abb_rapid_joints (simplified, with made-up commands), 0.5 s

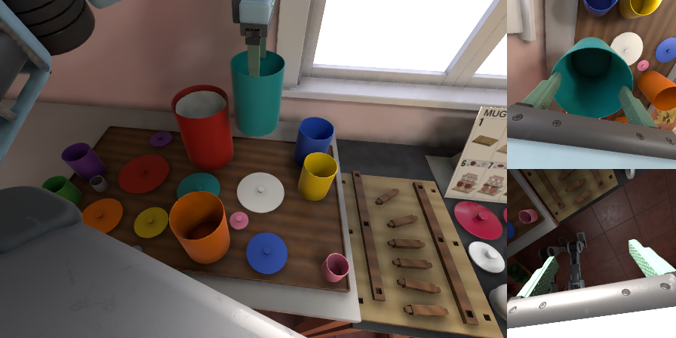R joints 20 118 33 136 123 -84 54, 328 -302 317, 0 0 -100, 1 -100 0, 110. L joints 138 26 -100 62 -75 96 -40, 638 215 299, 0 0 -100, -97 -26 0, 90. Torso joints 354. Base. Head 24 52. Camera 201 31 542, 56 25 -79, 41 -91 0
T_ROB_R: MoveAbsJ [20.1,117.9,33.0,136.0,123.3,-83.6,54.4], v10, fine, tool0;
T_ROB_R: g_MoveTo 110.0;
T_ROB_L: MoveAbsJ [138.2,25.6,-99.6,61.6,-75.1,95.8,-39.7], v10, fine, tool0;
T_ROB_L: g_MoveTo 89.8;
Set_torso [354.4];
Set_base [0.0,0.0,0.0];
Set_head [24.0,51.9];

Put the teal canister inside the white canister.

T_ROB_R: MoveAbsJ [20.1,117.9,33.0,136.0,123.3,-83.5,54.5], v10, fine, tool0;
T_ROB_L: MoveAbsJ [144.4,24.8,-97.7,55.5,-73.4,104.0,-43.8], v200, fine, tool0;
T_ROB_L: g_MoveTo 92.7;
Set_base [-0.2,0.0,0.0];
Set_head [23.9,51.8];
